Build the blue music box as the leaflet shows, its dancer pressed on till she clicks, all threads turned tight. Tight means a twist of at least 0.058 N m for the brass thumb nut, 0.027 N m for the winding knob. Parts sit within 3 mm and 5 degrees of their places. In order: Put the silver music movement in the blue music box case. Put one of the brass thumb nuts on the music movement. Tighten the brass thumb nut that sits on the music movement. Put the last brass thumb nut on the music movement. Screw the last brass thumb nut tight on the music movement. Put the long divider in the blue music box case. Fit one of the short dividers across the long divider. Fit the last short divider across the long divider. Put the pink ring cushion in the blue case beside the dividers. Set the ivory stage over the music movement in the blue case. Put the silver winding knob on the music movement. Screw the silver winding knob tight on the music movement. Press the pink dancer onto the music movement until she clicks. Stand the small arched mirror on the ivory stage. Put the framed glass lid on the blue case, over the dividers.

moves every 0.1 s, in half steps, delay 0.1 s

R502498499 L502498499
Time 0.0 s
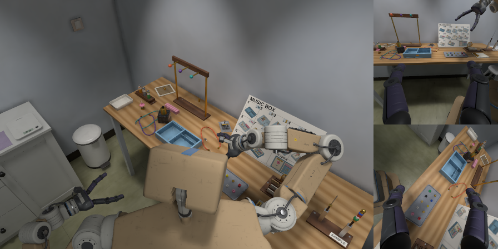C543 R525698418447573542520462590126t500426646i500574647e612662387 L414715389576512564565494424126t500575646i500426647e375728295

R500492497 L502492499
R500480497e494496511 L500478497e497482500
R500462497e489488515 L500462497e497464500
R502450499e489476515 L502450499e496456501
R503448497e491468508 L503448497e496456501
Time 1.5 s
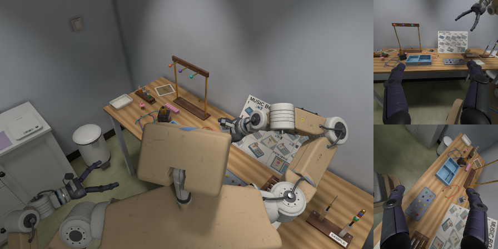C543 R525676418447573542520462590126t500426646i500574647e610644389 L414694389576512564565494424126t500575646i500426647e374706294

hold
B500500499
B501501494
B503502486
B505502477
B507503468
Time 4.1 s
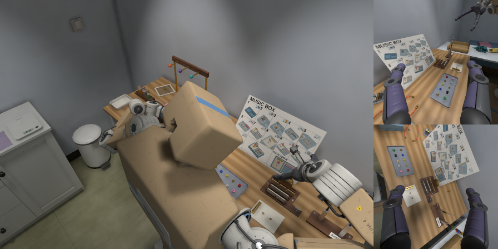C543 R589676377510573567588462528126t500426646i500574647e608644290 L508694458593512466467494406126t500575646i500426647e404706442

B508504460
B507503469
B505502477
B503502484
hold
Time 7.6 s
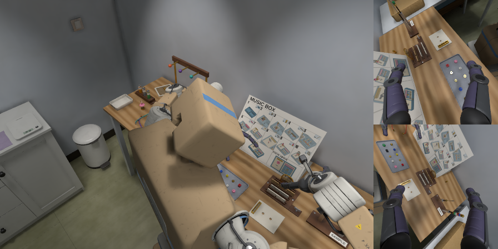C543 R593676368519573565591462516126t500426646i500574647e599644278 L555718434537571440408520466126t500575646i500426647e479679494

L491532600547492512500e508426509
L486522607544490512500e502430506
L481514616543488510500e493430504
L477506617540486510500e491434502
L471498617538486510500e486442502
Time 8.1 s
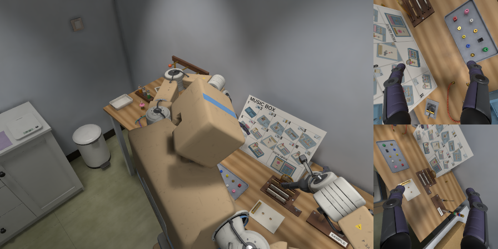C543 R593676368519573566591462516126t500426646i500574647e599644278 L552726464533592477408524468126t500575646i500426647e479659497

L466492614535486510500e487450498
L464486602531484508500e486454496
L462484594528484505500e483464496
L462482585524486506500e483468496
L463482577522486507500e486470496
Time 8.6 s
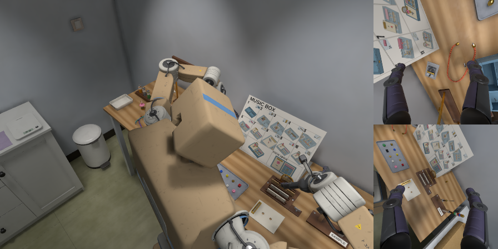C543 R593676368518573566591462517126t500426646i500574647e599644278 L543724494527596507412528463126t500575646i500426647e473647497

L464482565518488506500e488472495
L468484554517490504500e489480496
L473486542514492504500e492484497
L478488530508492503500e497490497
L486490517505494503500e499492498
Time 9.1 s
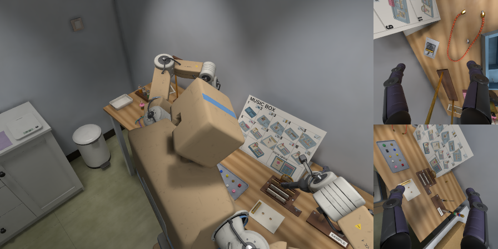C543 R593676368518573565591462516126t500426646i500574647e599644278 L535720509522595523414530458126t500575646i500426647e468641496

L492494509e504496499
Le507498499
hold
hold
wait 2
L498494494
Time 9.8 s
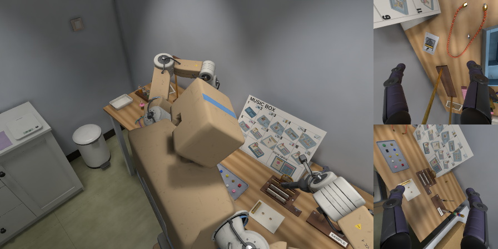C543 R593676368518573565591462517126t500426646i500574647e599644278 L533719512520595525415529457126t500575646i500426647e468640495

hold
hold
hold
L500500500501508502500t500492500i500508500
L504504502504516505500t500488500i500512500
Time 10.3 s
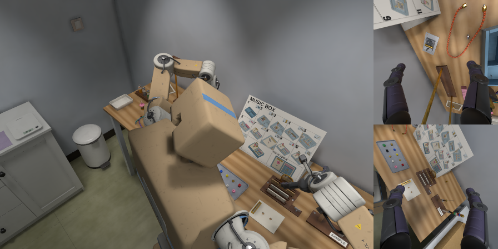C543 R593676368519573565591462516126t500426646i500574647e599644278 L533719511520595525414529458126t500574646i500426647e468640495

L508510503506530510500t500489500i500511500
L511514506509544513500t500492500i500511500
L512516508510556518500t500494500i500511500
L511514509511560519500t500495500i500511500
L511516509511564519500t500494500i500511500
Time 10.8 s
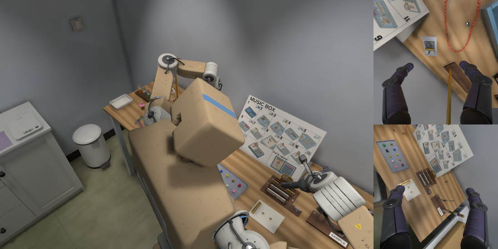C543 R593676368519573565591462516126t500426646i500574647e599644278 L536723513518595524402519495095t500558646i500446647e472640495

L509514508511564519500t500493500i500511500e526510499
L510512505510564521500t500492500i500511500e528514499
L510512505510566521500t500492500i500504500
L508512506510566521500t500492500i500505500
L507512505508564519500t500492500
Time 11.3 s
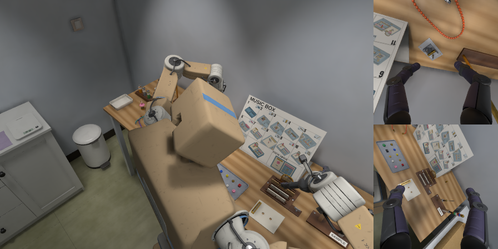C543 R593676368519573565591462516126t500426646i500574647e599644278 L539728516514596524415499553071t500546646i500459647e479642495

L507512505507564520500t500504500i500502500e526510496
L507512505507566520500t500492499i500518497
L507512505507564520500t500496500i500501500
L507512505507564520500e526508493
L507512505506566519500e529512494
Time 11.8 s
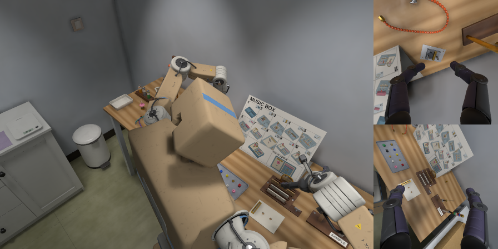C543 R593676368519573565591462516126t500426646i500574647e599644278 L541732518509597523461482590054t500539646i500468646e485643494

L507512505506566519500e526510493
L505510506506566519500e526512493
L507510505504566520500e529512491
L505514503503564519500e529512491
L507514505503566519500e529514491
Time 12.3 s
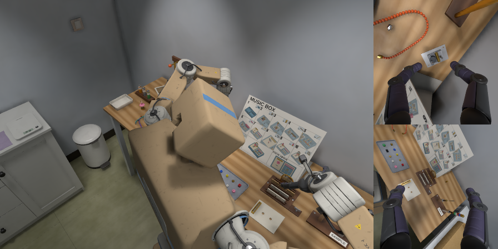C543 R593676368519573565591462516126t500426646i500574647e599644278 L543736520505597522524477594060t500539647i500463647e491646492

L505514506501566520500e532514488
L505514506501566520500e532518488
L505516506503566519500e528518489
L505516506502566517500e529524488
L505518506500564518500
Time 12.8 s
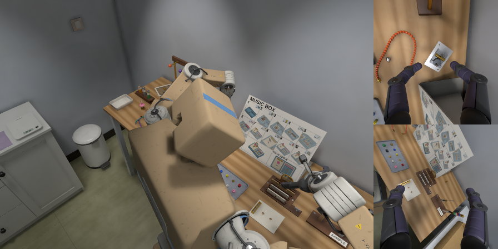C543 R593676368519573566591462516126t500426646i500574647e599644278 L545741522500598522577486562060t500539647i500463647e498649490

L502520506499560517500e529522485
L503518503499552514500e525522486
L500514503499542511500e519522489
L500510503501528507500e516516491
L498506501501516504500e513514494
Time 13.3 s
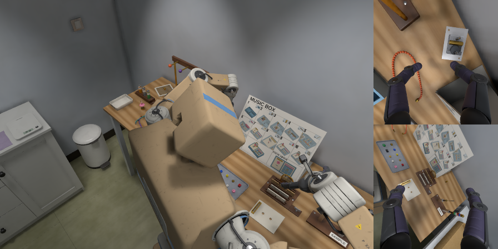C543 R593676368518573566591462516126t500426646i500574647e599644278 L546746523497598521598499520060t500539647i500463647e504655487

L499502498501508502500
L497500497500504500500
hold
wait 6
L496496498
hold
